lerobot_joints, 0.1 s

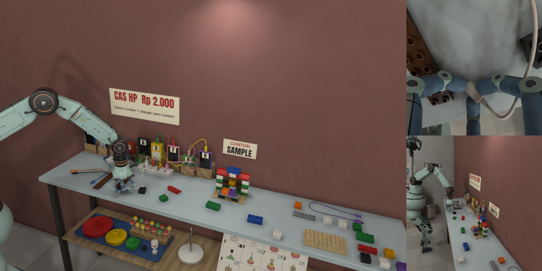R joints 58 50 82 8 44 84, 284 -509 4, -1 -1 -100, -85 -53 1, 15, tips 0 -19 133, 12 5 130, -12 6 130. Torso joints 282. Base. Camera -843 -1049 829, 91 13 -39, 16 -99 4
{"j1.pos": 58.4, "j2.pos": 50.2, "j3.pos": 81.7, "j4.pos": 8.1, "j5.pos": 44.0, "j6.pos": 83.9, "grip.pos": 10, "thumb_x.pos": 0.0, "thumb_y.pos": -19.4, "thumb_z.pos": 133.0, "index_x.pos": 11.8, "index_y.pos": 5.3, "index_z.pos": 130.1, "middle_x.pos": -12.3, "middle_y.pos": 5.5, "middle_z.pos": 130.4, "t1.pos": 281.6, "forward.pos": 0.0, "left.pos": 0.0, "turn_left.pos": 0.0}

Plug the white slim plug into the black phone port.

{"j1.pos": 58.4, "j2.pos": 48.7, "j3.pos": 82.9, "j4.pos": 7.9, "j5.pos": 43.6, "j6.pos": 84.1, "grip.pos": 0, "thumb_x.pos": 0.0, "thumb_y.pos": -19.1, "thumb_z.pos": 133.9, "index_x.pos": 4.4, "index_y.pos": 3.5, "index_z.pos": 125.3, "middle_x.pos": -4.8, "middle_y.pos": 3.7, "middle_z.pos": 125.6, "t1.pos": 281.5, "forward.pos": 0.0, "left.pos": 0.1, "turn_left.pos": 0.0}
